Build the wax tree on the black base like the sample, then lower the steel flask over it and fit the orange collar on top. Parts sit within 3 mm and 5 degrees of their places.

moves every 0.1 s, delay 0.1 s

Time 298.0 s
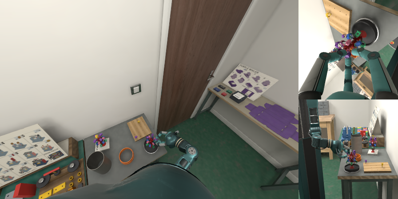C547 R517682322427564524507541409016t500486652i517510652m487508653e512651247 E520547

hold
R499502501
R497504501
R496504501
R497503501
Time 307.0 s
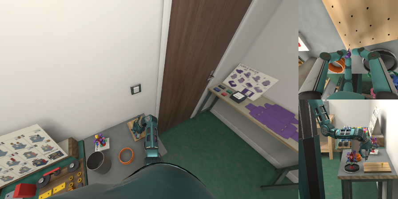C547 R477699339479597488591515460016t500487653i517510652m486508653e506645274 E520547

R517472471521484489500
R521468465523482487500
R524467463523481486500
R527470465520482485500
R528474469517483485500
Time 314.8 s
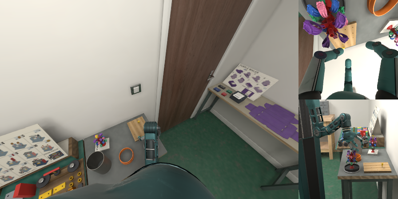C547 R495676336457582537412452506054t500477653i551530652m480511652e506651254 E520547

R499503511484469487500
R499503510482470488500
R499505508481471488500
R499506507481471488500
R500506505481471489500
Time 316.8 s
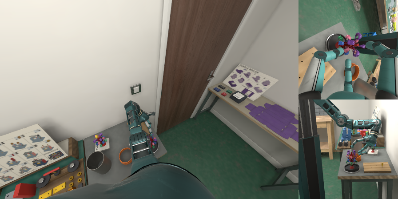C547 R499683337534570437445460427054t500477653i551530652m480511652e489629298 E520547

hold
R502502498500499501500
R503505496499498502500
R505507494498498503500
R505508493498498503500
R504508492
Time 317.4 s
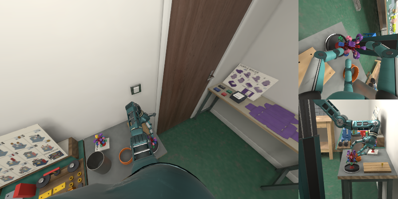C547 R501685336534569436448457426054t500477653i551530652m480511652e490630296 E520547

R503508493
R503506495
R502504496
R501502498
hold
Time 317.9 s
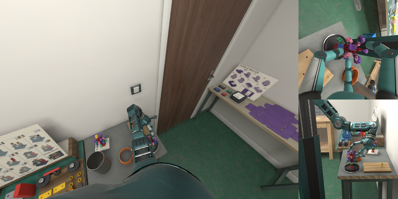C547 R502688333533569436449457426054t500477653i551530652m480511652e492633293 E520547

hold
Rt500503501m503499501
hold
Rt500503501
Rt500505499m503499500
Rt500506499m503499500
hold
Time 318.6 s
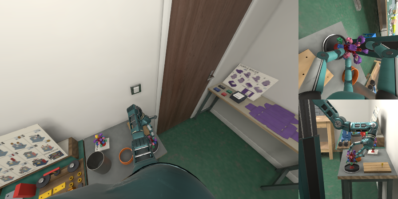C547 R502688333533569436449457426049t500480654i551530652m483510653e492633293 E520547

Rm503498500
Rm503498500
Rt500501500m503498500
Rm504498499
Rm504498499
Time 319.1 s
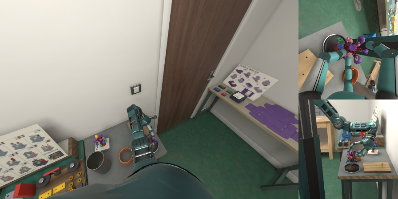C547 R502688333533569436449457426043t500485653i551530652m486508653e492633293 E520547

Rt500501499m505497498
Rt500502499m505497498
R500500500501502498500t500503498m506497497
R500500500502503497500
R500500500502504496500t500504498
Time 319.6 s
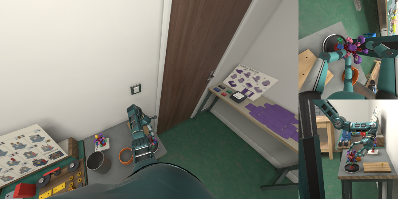C547 R502688333533569436448457426042t500485653i551530652m489507653e492633293 E520547

R500500500502504496500
hold
R500500500501501499500
hold
hold
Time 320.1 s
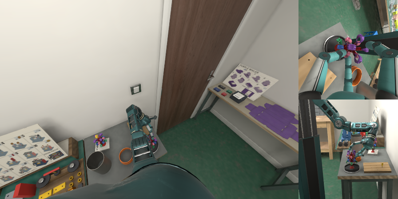C547 R502688333534570437442462428041t500485652i551530652m489506653e491633294 E520547

Rt500497499m497501500
hold
Rt500497499
Rt500496500m497501500
Rt500496501
Rm497501500
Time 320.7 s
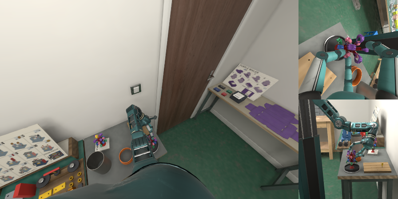C547 R502688333534570437442462428046t500482651i551530652m486508653e491633294 E520547

Rm497501500
hold
Rm497502500
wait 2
Rt500503500m503499500
hold
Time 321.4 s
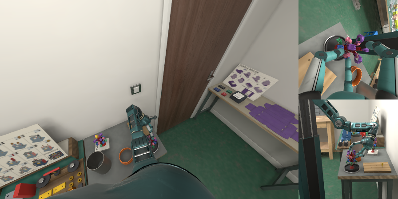C547 R502688333534570437442462428051t500479652i551530652m481511653e491633294 E520547

Rt500503500
Rt500503500m503499500
Rt500504500m503499500
hold
Rm503499500
Rm503498500
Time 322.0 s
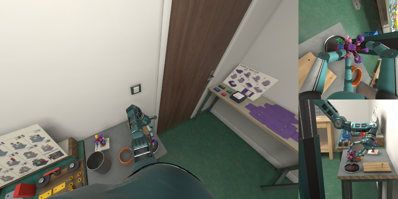C547 R502688333534570437442462428044t500485652i551530652m486508653e491633294 E520547

Rt500501500
Rt500502500
Rt500503500m503498499
Rt500504499m504498499
Rt500504499
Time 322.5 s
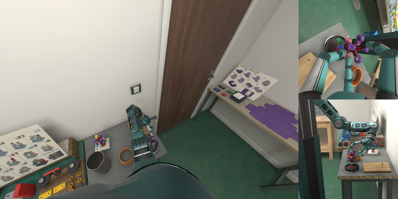C547 R502688333534570437442462428042t500485653i551530652m488507653e491633294 E520547

R500500500499498502500m505497498
R500500500497496504500t500503498
R501500500497494505500
R501500500497494505500
hold
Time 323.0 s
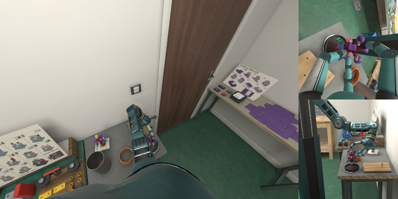C547 R502688333534569436447458426041t500486653i551530652m488507654e492633293 E520547

hold
R500500500500500501500
hold
hold
Rt500497499m497501500
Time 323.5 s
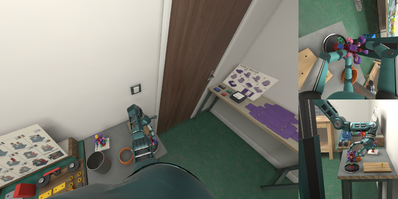C547 R502688333533570436451455425041t500486652i551530652m488507653e492634293 E520547

hold
Rt500497499
Rt500496499m497501499
Rt500495501m497501500
hold
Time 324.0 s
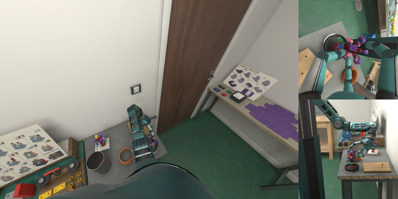C547 R502688333533570436451455425046t500482651i551530652m486508653e492634293 E520547

Rm497502499
Rm497501499
hold
hold
hold
R500499501
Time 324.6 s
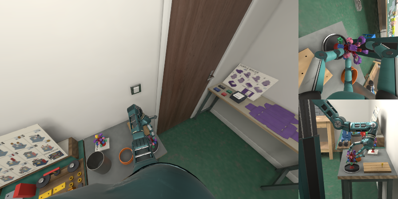C547 R502688333533570436451455425051t500478652i551530652m482511652e492634293 E520547

R499497502
R498495504
R497494505
R496492507
R495491508
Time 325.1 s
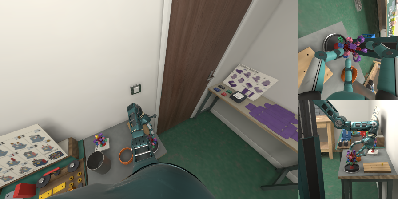C547 R501685335533570436451455425051t500478652i551530652m482511652e491632295 E520547

R495490509
R496491508
R497494505
R499498502
hold
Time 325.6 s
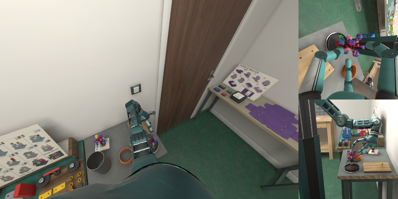C547 R499682338533569436451455425051t500478652i551530652m482511652e490629298 E520547

hold
R499497502i497498500
R497495504500502500500i492495500
R497497504501505500500i489494500
R497500502502509500500i489494500
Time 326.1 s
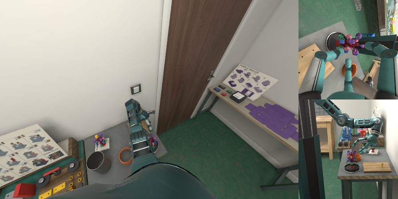C547 R499681339532570436450455426048t500478652i547527652m482511652e490627300 E520547

R497502502502514500500i490494500
R497503501503518501500i490494500
R497504501504524500500i490494500
R497505502504528499500i490494500
R497505504504532498500i490494500
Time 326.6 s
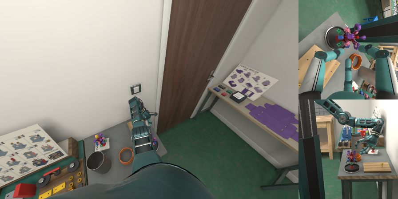C547 R496682340511573433429459443037t500478652i532518652m482511652e492623304 E520547

R498505505504534497500i490494500
R499505506504536496500t500501500i496497500
R499505506504536495500t500504498i498499498m505497498
R500505507503536495500t500501500i499499500m500500501
R500505507502536495500t500499500i497498500
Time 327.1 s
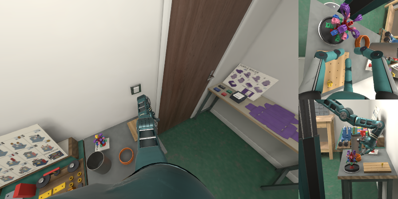C547 R494685343473578444406467499026t500481651i523513651m484509651e499615313 E520547

R500505508501536495500t500498501i498499501m498501501
R499507508501536494500i497498500
R497508509500536495500
R496509510499537496500i498499500
R494508511499537496500
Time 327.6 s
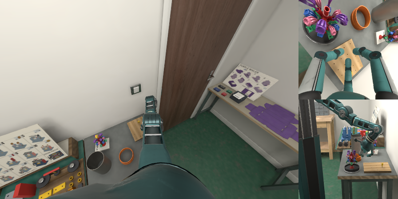C547 R493689348453582466418474551026t500479652i519511652m482510652e505611315 E520547

R494508511498537496500
R493508511496536496500
R494507512495536497500
R494506512494536496500
R495507511493536496500
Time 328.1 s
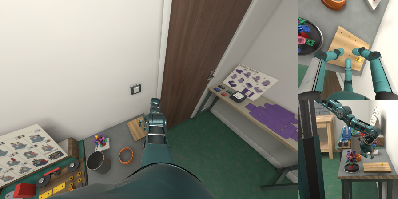C547 R489693354446584495464483592026t500479652i519511652m482510652e510611315 E520547

R496505511492535495500
R496505510491535495500
R496505510490535495500
R495505511490535495500
R495504512490535495500
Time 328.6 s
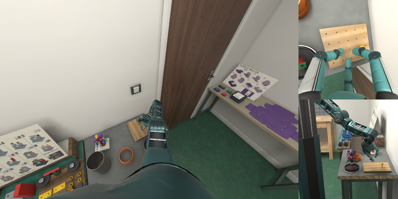C547 R487695361457589512524499597026t500479652i519511652m482510652e512618310 E520547

R494503512491535495500
R494502512492535494500
R493502511492535494500
R494501510491536495500
R496501508491536495500
